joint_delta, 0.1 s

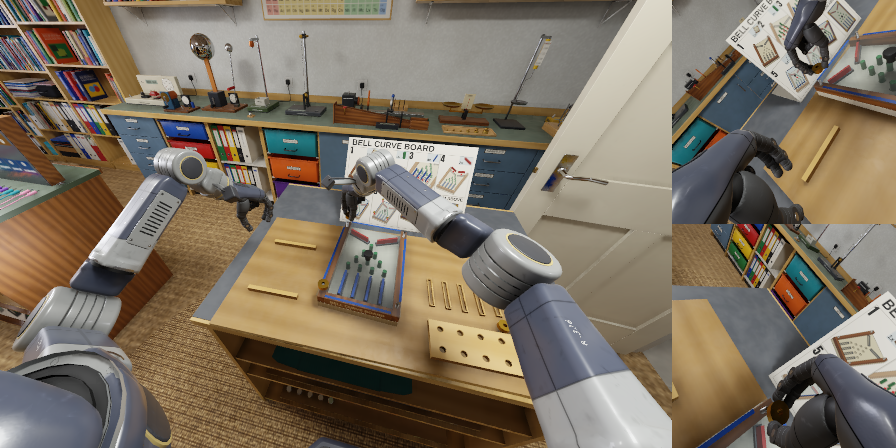R joints -9 87 -75 34 65 -61 18, 684 97 117, -1 0 -100, 90 44 -1, 20, tips 15 28 124, 24 63 125, 7 62 125, -10 42 56, -22 41 51. L joints 61 71 -57 85 73 -83 -12, 553 333 151, 0 0 -100, -90 43 0, 39, tips 15 -20 125, 24 -74 125, 6 -73 125, -10 -41 66, -21 -40 59. Torso joints 553. Base. Camera 118 20 563, 74 16 -65, 21 -98 0

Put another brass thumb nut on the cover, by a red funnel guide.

R467491497447487524503486t502515496i499492498m500493497r500500500l501500500 L499500500501500500501499t500500500i500500500r500500500l499500499 B500500500
